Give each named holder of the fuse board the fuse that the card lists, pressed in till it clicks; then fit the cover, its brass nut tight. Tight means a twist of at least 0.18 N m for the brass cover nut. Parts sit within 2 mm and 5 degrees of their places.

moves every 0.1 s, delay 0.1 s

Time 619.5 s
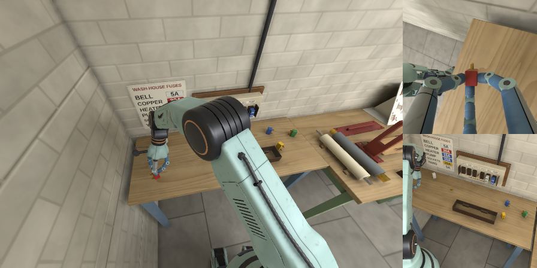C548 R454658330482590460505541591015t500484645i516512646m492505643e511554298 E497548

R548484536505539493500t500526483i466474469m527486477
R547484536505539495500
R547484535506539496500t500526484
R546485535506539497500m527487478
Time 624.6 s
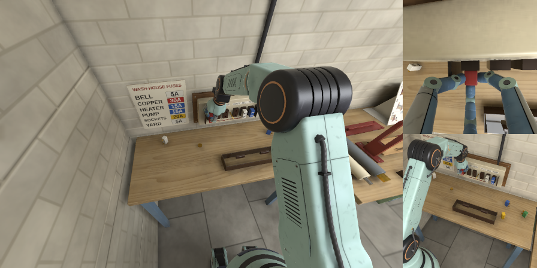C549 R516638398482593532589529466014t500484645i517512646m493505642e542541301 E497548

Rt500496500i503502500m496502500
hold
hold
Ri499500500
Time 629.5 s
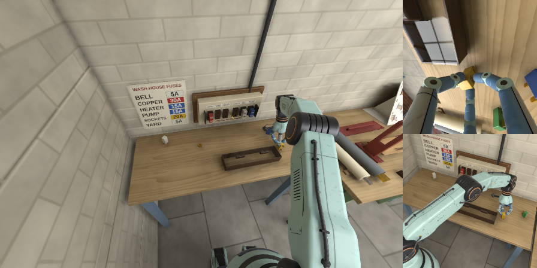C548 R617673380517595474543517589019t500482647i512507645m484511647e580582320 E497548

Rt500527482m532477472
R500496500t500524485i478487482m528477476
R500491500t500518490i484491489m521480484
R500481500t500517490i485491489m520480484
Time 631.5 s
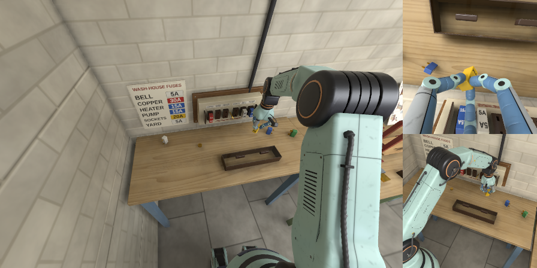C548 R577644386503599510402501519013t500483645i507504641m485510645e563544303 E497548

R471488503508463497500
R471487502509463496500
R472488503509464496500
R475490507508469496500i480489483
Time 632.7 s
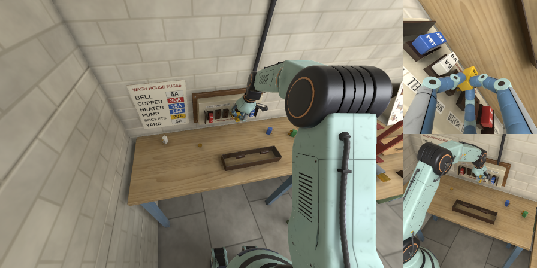C548 R555637399494595530423515438013t500483645i506504641m484509645e555541301 E497548

hold
R500500501501500500500
R500501502i491496494m521476481
R499501503501499499500
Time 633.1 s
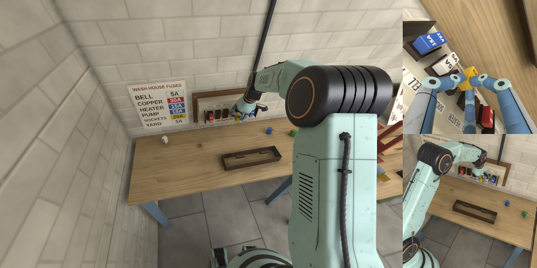C548 R555637399494595531423515438013t500483645i506504641m484509645e555541301 E497548

R499501505
R499500507501500499500t500522487i492496495
R499500507
R499500506
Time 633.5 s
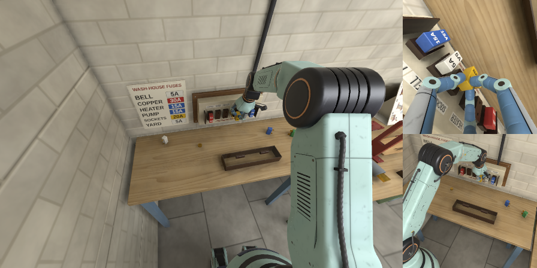C548 R555637401495595532424517437013t500483645i506504641m484509645e555542302 E497548

R499500504
Rt500523486i491495494m522474479
R500500502t500526483i488493491m526473475
Rt500529481i485491489m529472472
Rt500530480i483490488m530471470
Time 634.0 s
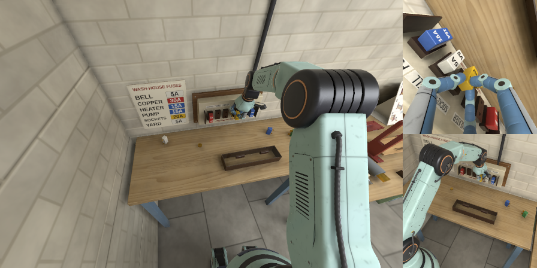C548 R555637403495595531424517437013t500483645i506505641m484510645e555543303 E497548

R499500502t500528481
R499500505502500500500t499527483i484490488m529472471
R499500507504500500500
R498501508506500501500t499528482m529471470
R498502509508500502500
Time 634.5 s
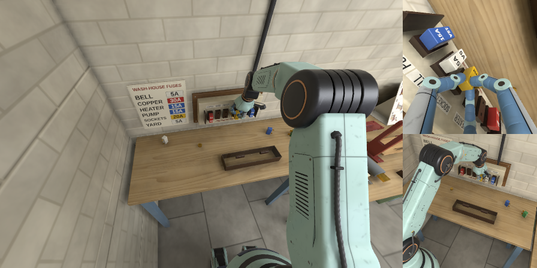C548 R554637404495594533424518438013t500483645i507505641m484510645e555543303 E497548

R498502510508500502500t499527482m530471469
R498501509506500501500
R499501508505500500500i484491489
R498501508503500500500t500527483i477486480m533481473
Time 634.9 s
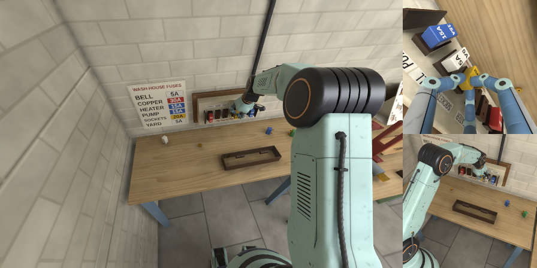C548 R554638406494591541424522439014t500483645i507505641m484510645e555542303 E497548

R498501505499500500500
R499500503495500499500
R499499500494500499500
R499499498495500499500
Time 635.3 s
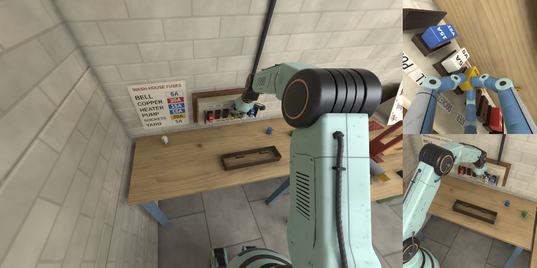C548 R554638405495593537423520439013t500484645i507505641m485511645e555543303 E497548

R500499498
hold
R500499498500499500500
hold
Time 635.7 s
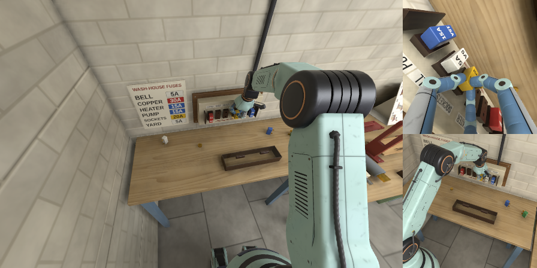C549 R554638405495594533424518438013t500483645i506505641m485511645e555544304 E497548

hold
Rt500520488i483489486m526483481
Rt500507497i494496496m510494495
Rt500499500i501501500m499500500
Rt500497500i503502500m498502500
Rt500497500i504502501m498502500
hold
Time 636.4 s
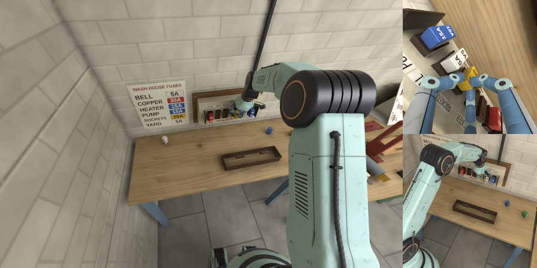C548 R554637404495594533424518438017t500480646i507505640m483512646e555544304 E497548

Rm499500500
Ri504502501
Rt500498500i507504503m498500500
Rt500497501i509505504m498500501
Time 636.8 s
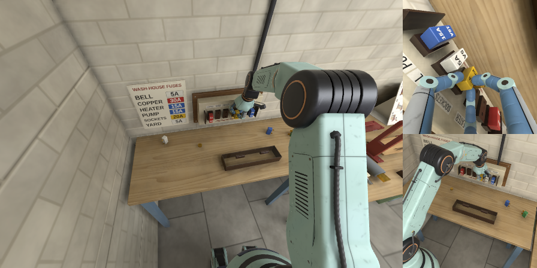C548 R554637404495594533424518438022t500479645i511507642m482513646e555543303 E497548

Ri508504504m498500501
Rt500498501m498500501
Ri503501501
Ri502501501
R500497498
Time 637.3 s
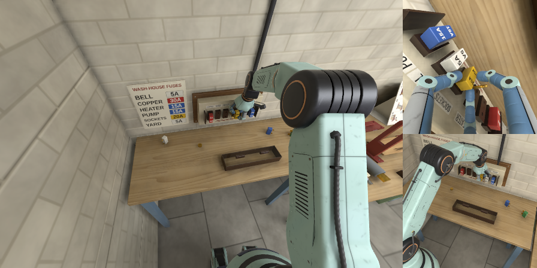C548 R554637404495594533424518438032t500476646i520512646m479513647e555543303 E497548

R500492496
R501487491
R503485485
R503486476
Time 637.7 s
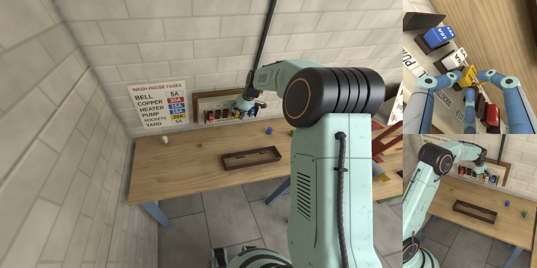C548 R554634402495594533424518438033t500476647i521512647m479513647e555541301 E497548

R499489469499499500500t500494500i505503500m495503500
R482493472498497500500t500493500i506503500m494503500
R463498478496495500500
R448503485495494499500t500498500
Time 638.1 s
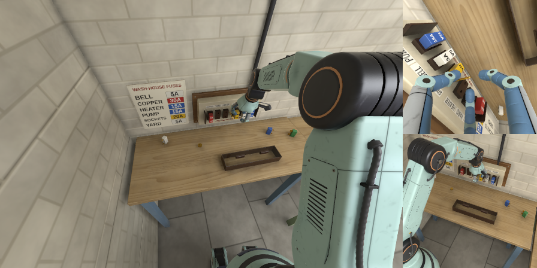C548 R552629391494594533425518436041t500471647i524514647m476514647e554533292 E497548

R441504490495493499500
R439505492496493499500
R437506492496493499500
R439509493497493499500
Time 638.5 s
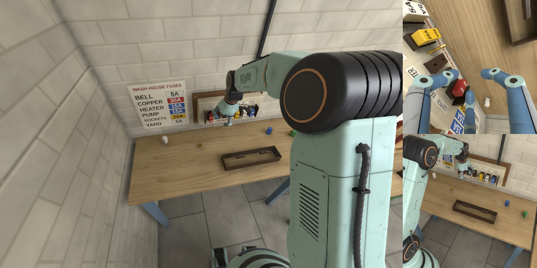C548 R528631386493596526432514428046t500469647i527515647m473516647e545533292 E497548

R440510496498493499500
R439512498498493499500
R439514500499494499500
R440517502500495499500
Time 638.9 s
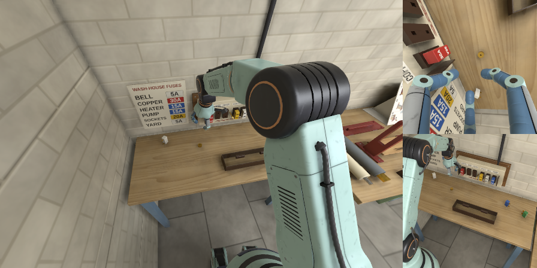C548 R501635384493597521440513421046t500469647i527515647m473516647e534539296 E497548

R440518503501495499500
R441519505502496499500
R441520506503497500500
R441521506504497500500
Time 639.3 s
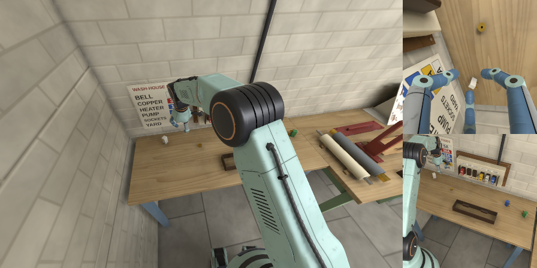C548 R475643385494598521447515417046t500469647i527515647m473516647e520551301 E497548

R444522506504498501500
R456525507504499501500
R473527508503499501500
R487523508
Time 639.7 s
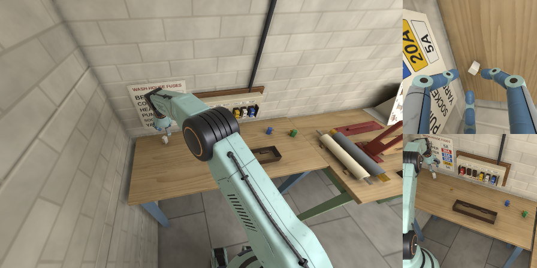C548 R452653388494596526449519416046t500469647i527515647m473516647e506568305 E497548

R496517506501500501500
R499509503
hold
hold
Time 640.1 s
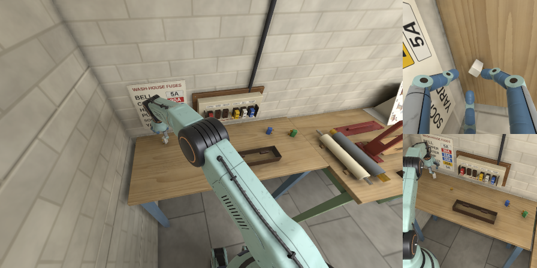C548 R448661391493596527449520416046t500469647i527515647m473516647e503576307 E497548

hold
R500505501
R500510502
R500515503
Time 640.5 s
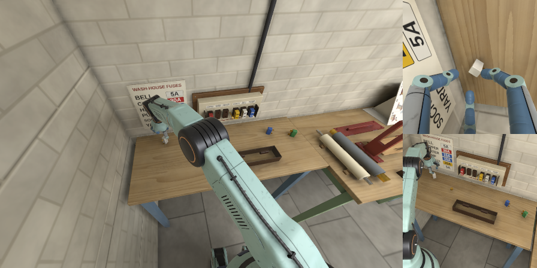C548 R448661391493596527449520416046t500469647i527515647m473516647e503577307 E497548

R500517503
R500518503
R499516503t500506500i494497500m505497500
R499513503t500512500i489494500m511494500
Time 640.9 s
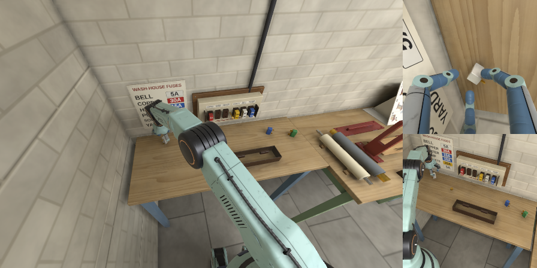C548 R448668392493596527449520416046t500469647i527515647m473516647e502582308 E497548

R500508502t500512500i489494500
R500504501t500509500m508495500
Rt500508497i489494495m510494495
Rt500516491i478488486m522487486
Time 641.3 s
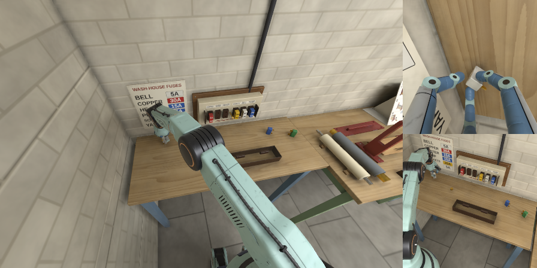C548 R448672393493596527449520416024t500481647i518510647m482510647e502586309 E497548

Rt500524484i467482474m533482474
R500499500t500522484i465483471m535483472
R500496500t500520487m534484474
R501493500500502500500m534485474
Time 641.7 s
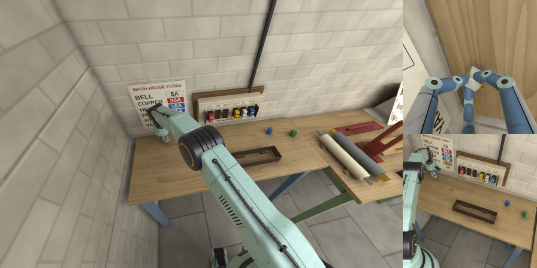C548 R448672393493596527449520416014t500489642i516506645m484506644e502586309 E497548

R503491498498510500500
R506491496497519501500
R509494494496527500500
R512497492496534500500
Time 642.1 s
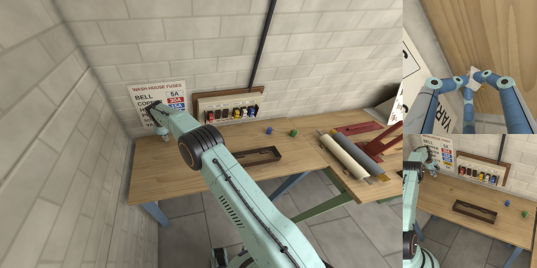C548 R450669392496597526437518424014t500489642i516506645m484506644e502584309 E497548

R513500491497538499500
R513500491498538498500
R512502491500537498500
R511503493501533498500
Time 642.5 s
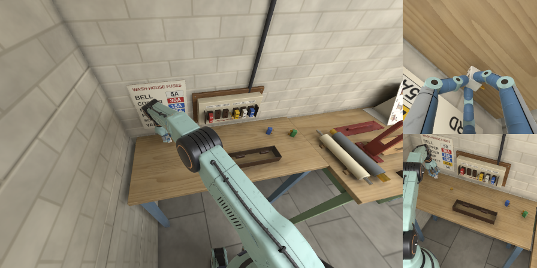C548 R455668388510598520407516466014t500489642i516506645m484506644e500587308 E497548

R507506495501522498500
R504509497500511499500
R502508499500505500500t500518489i465484471m534486474
R501507500
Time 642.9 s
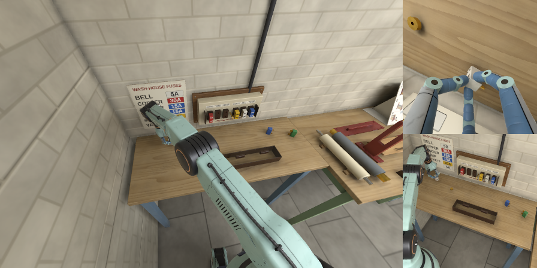C548 R459670386519597516402519500014t500489642i516506645m484506644e499591308 E497548

hold
hold
hold
Rt500509495i480492488m520492489
Rt500501500i499500500m501500500
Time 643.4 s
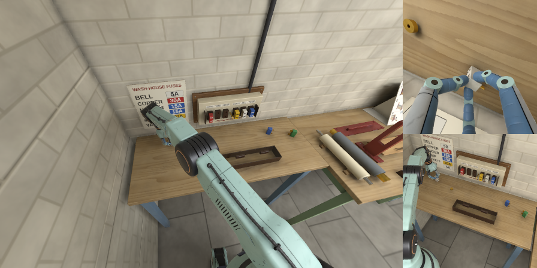C548 R459672386519597516402519501014t500489642i516506645m484506644e499592309 E497548

Rt500498500i502501500m498501500
Rt500496500i503502500m497502500
Rt500488501i509506500m492506500
Rt500484503i510508501m490509501
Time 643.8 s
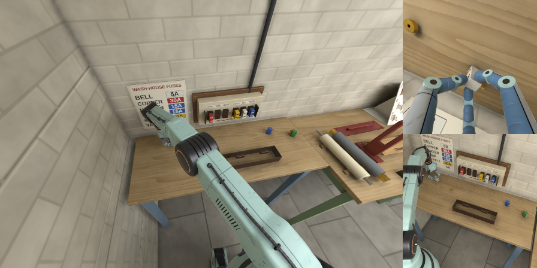C548 R459672386519597516402519501020t500486643i518507645m481507645e499592309 E497548

Rt500487503i507507501m492507501
Rm497504501
Rt500497501
hold
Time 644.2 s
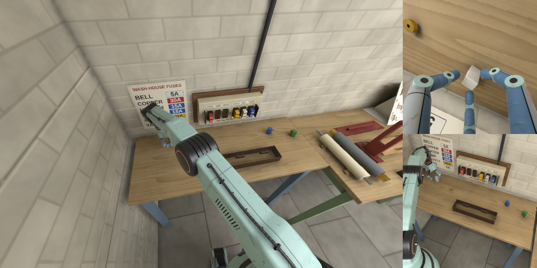C548 R459672386519597516402519501045t500470646i527515646m473515646e499592308 E497548

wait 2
R499495499
R498489498
R498483498
R498480498499499501500
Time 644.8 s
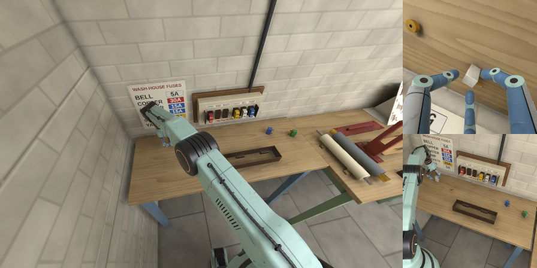C548 R458670385519597516402519501045t500470646i527515646m473515646e499591308 E497548

R500480499496498506500
R504485500493497512500
R509492502490496519500
R511498503489495525500
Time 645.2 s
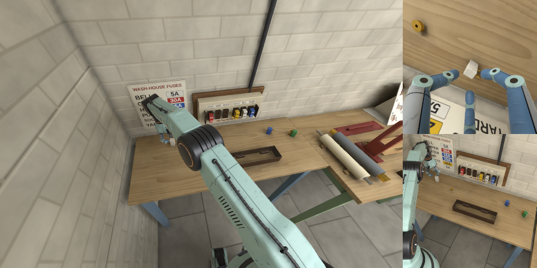C548 R459662385509599511401510498046t500470646i527515646m473515646e503583309 E497548

R513501503491497529500
R514502504493500529500
R511502504496502522500
R507502503499503514500
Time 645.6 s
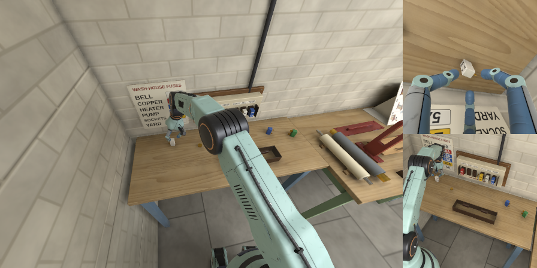C548 R462662385471596498405471495046t500470646i527515646m473515646e517572313 E497548

R503501501500502507500
R501500500
hold
hold
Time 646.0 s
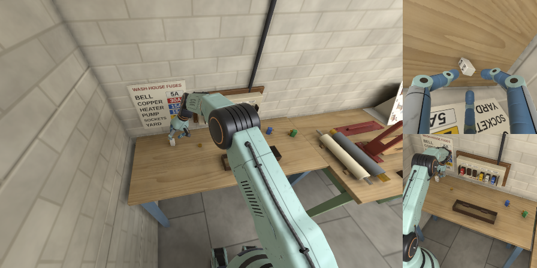C548 R464662386458591499409458498046t500470646i527515646m473515646e522570314 E497548

hold
hold
R500501499
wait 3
R500504500500502500500
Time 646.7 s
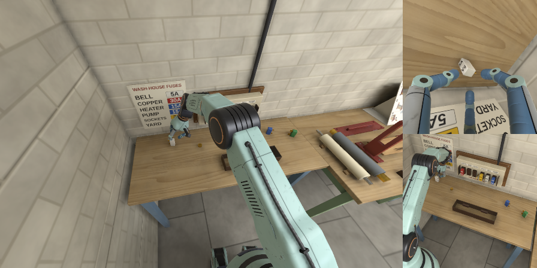C548 R464663386458591499409458498046t500470646i527515646m473515646e522570314 E497548

R500510500500503500500
R499515500500503500500
R498517501500503500500
R497517501
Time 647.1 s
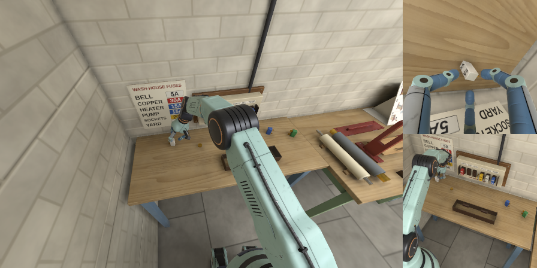C548 R464667386458591500409458502046t500470646i527515646m473515646e521571314 E497548

R495515500t500505500i496497500m504498500
R496511500t500511500i490494500m509495500
R497507500t500511500m509495500
R499504500t500511500i490494500m510494500
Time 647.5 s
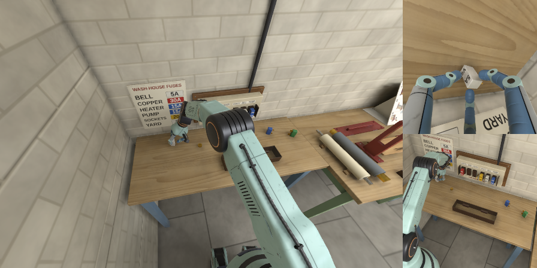C548 R462673386458591501409458503033t500477646i521512647m478513646e520575316 E497548

Rt500504500i496498500m504498500
Ri499500500m501500500
Rt500505497i490495495m509495495
Rt500516491i477487485m523487486
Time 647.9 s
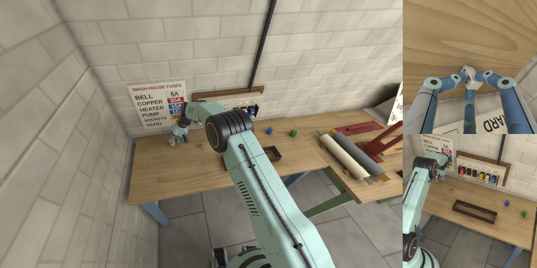C548 R462674386458591501409458503023t500483646i517510647m482510647e520576316 E497548

Rt500525484i467481473m533481474
Rt500523484i465483471m535483472
R500496500t500521486i466484473
R500490500m534484473
